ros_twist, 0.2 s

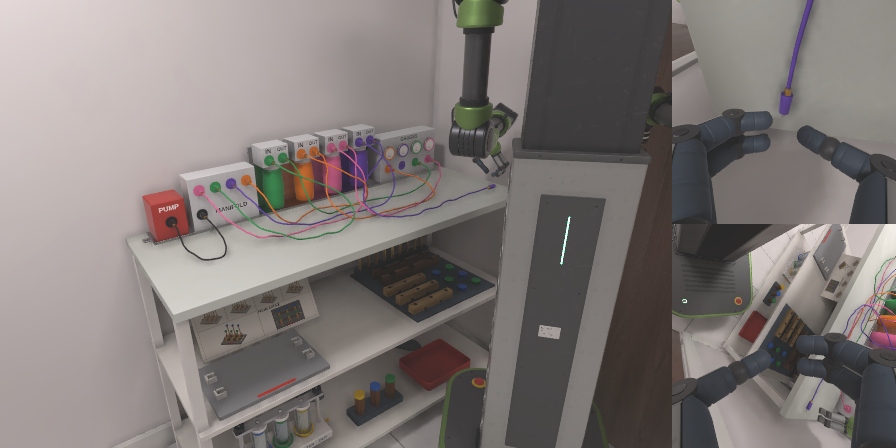R 169 -97 150, -13 63 -77, -11 76 64, 22, tips 0 -20 129, 12 19 131, -12 19 130. L 504 157 56, 20 -19 -96, 60 80 -3, 22, tips 0 20 130, 12 -18 130, -12 -19 130. Base. Camera -1202 175 591, 87 29 -40, 30 -95 -4

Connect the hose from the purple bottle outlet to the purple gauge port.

right_twist: {linear: {x: 0.000, y: 0.000, z: 0.000}, angular: {x: 0.00, y: 0.00, z: 0.00}}
right_gripper: {position: 0.022}
right_thumb: {thumb_x: 0.000, thumb_y: 0.000, thumb_z: 0.000}
right_index: {index_x: 0.000, index_y: 0.000, index_z: 0.000}
right_middle: {middle_x: 0.000, middle_y: 0.000, middle_z: 0.000}
left_twist: {linear: {x: -0.001, y: -0.004, z: -0.033}, angular: {x: 0.04, y: 0.00, z: -0.19}}
left_gripper: {position: 0.022}
left_thumb: {thumb_x: 0.000, thumb_y: 0.000, thumb_z: 0.000}
left_index: {index_x: 0.000, index_y: 0.000, index_z: 0.000}
left_middle: {middle_x: 0.000, middle_y: 0.000, middle_z: 0.000}
cmd_vel: {linear: {x: 0.000, y: 0.000}, angular: {z: 0.00}}
